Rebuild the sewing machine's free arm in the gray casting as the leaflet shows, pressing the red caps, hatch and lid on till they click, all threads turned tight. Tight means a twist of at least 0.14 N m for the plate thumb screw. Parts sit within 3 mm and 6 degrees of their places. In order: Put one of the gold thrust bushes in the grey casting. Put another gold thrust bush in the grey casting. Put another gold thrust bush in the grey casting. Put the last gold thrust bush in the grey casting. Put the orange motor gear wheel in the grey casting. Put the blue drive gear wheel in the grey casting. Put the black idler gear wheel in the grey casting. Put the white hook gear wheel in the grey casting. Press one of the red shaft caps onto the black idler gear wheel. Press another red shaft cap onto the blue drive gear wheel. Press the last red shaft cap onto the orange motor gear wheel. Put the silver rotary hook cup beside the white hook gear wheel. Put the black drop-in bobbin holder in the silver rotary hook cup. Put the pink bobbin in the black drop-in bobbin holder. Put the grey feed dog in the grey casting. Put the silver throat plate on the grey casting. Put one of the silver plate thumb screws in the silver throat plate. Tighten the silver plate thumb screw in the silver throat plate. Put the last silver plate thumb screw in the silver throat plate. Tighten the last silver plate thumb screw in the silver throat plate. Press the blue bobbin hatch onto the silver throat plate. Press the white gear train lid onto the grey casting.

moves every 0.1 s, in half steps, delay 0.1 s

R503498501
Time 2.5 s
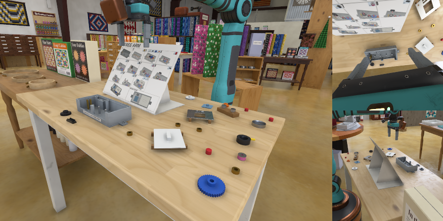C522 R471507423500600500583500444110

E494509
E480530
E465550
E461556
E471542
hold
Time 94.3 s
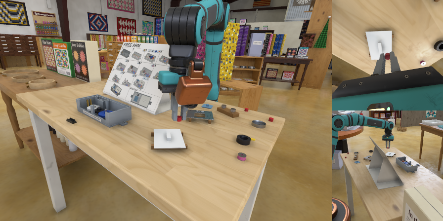C522 R509552366501600500596499527015

R353498596
R353500596
R355500596
R355498596
R355498596
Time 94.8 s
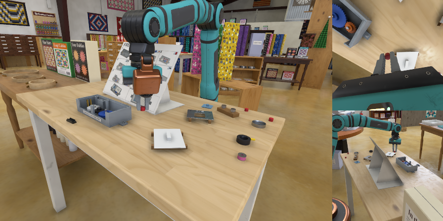C522 R481552384501600500596499527015

R353498596
R353500594
R358502593
R365508589
R390516573
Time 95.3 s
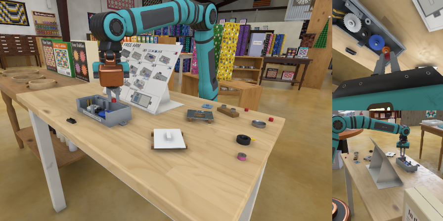C522 R454553401501600499596499527015

R421520553
R454518531
hold
hold
hold
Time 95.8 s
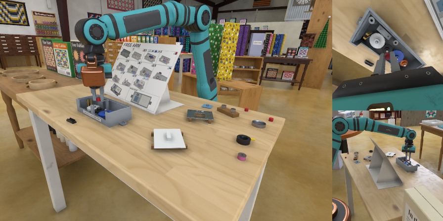C522 R438556411500600500596500527015

hold
hold
hold
hold
R504498499
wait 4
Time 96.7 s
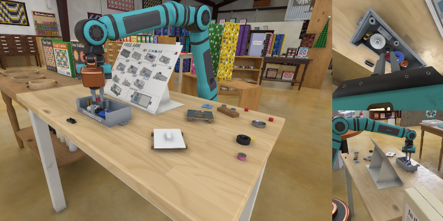C522 R438556411500600500596500527015

R504504501
R504514501
R504522501
R502526501
R502534501
R502540501
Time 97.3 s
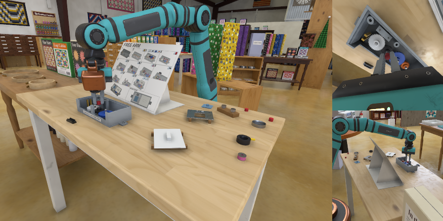C522 R439560411500600500596500527015

R502532501
R502520501
hold
hold
hold
R504502501
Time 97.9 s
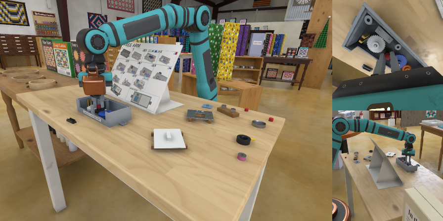C522 R438563411500600500596500527015

R504494501
R504492501
hold
hold
hold
R504492499500500500510
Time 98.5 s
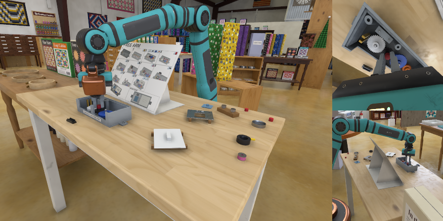C522 R438563411500600500596500527015

R504492499501500498508
hold
hold
hold
hold
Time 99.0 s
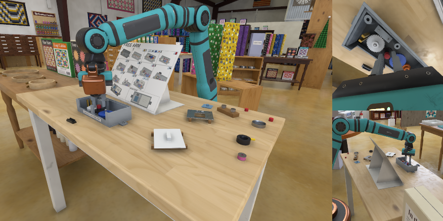C522 R439563411501600500596499527023

R501476502
R508458500
R544442490
R589442479
R630454466
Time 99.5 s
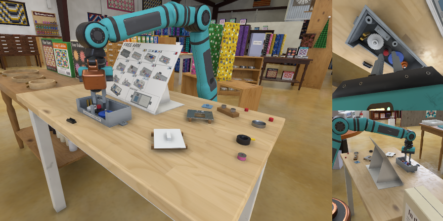C522 R443556410501600500596499527023

R654470460499500502507
R668484457
R673494459
R676500464
R678502471
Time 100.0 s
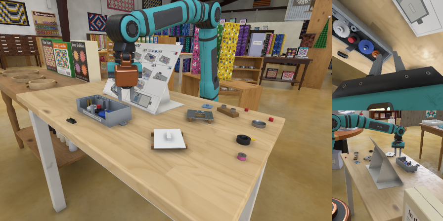C522 R470553403499600500596501527030

R680504482
R680506494
R679506507
R678508519
R676508531
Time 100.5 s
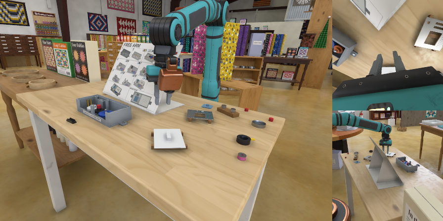C522 R506554400499600500596501527030

R675508541
R672510552
R670510560
R667510565
R665510571
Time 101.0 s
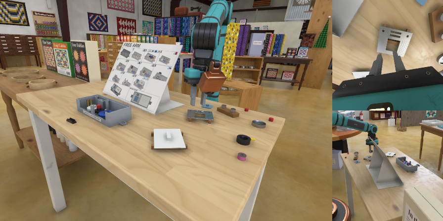C522 R535556408499600500596501527030

R664512573
R663512577
R663512577
R661512578
R656514579
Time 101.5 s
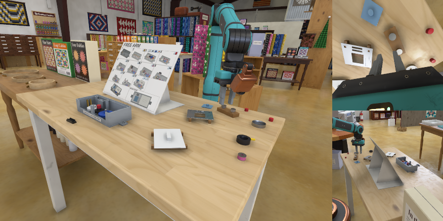C522 R566558421499600500596501527030

R648514579
R624514570
R595510556
R559506535
hold
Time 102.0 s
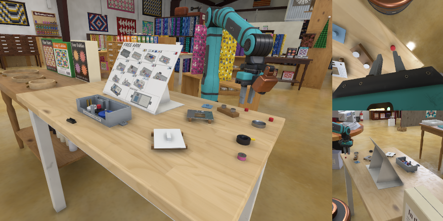C522 R591561435499600500596501527030

hold
R505498504501500498500
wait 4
R499498502
R499498504
hold
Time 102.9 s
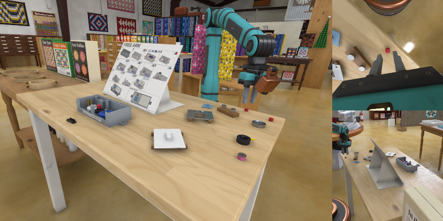C522 R592562435500600500596500527030

hold
R499498502
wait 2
R501512502
R501524504
R501538504
R501542504
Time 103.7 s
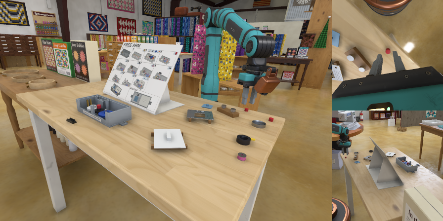C522 R592563436500600500596500527030

R501538502
R501528502
R501516502
hold
R499502502
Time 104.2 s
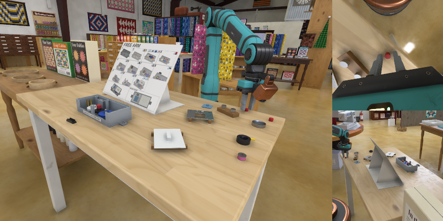C522 R592570436500600500596500527030

hold
R499498502500500500470
hold
hold
hold
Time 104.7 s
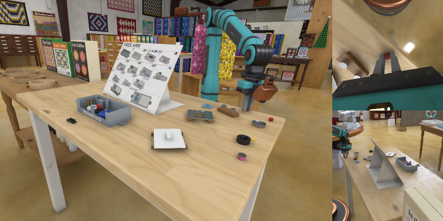C522 R592570436500600500596500527015

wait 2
R499478502
R492456498
R459438482
R419434465
R378442445
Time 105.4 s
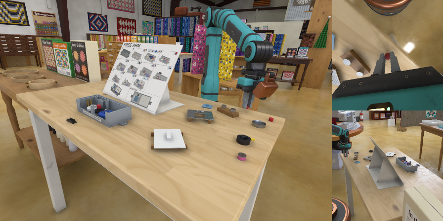C522 R591566435500600500596500527015

R354454436
R341464430
R335470429
R332472426
R332474426
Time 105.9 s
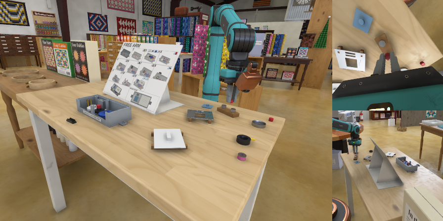C522 R566557424501600500596499527015

R332474424
R332474424
R331476430
R328480438
R323486450
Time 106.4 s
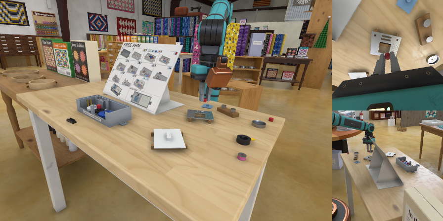C522 R532552408501600500596499527015

R320492462
R318498476
R317504486
R316508496
R315512502
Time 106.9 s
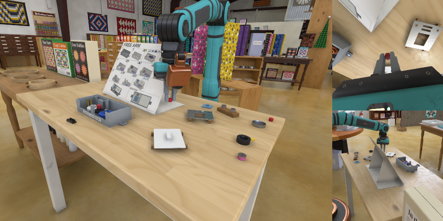C522 R503551402501600500596499527015

R315514508
R316516511
R320518514
R328516512
R354514511
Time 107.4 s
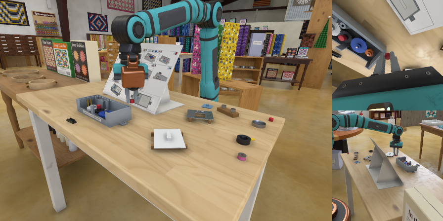C522 R468554402501600500596499527015

R387510510
R429506507
R463502504
hold
hold
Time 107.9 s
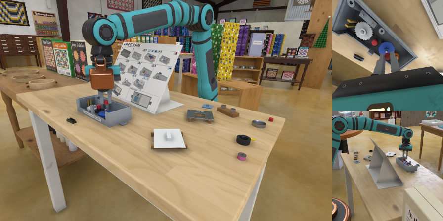C522 R447556404500600500596500527015

R500498500
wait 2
R502506501
R502514501
R502522501
R502528501
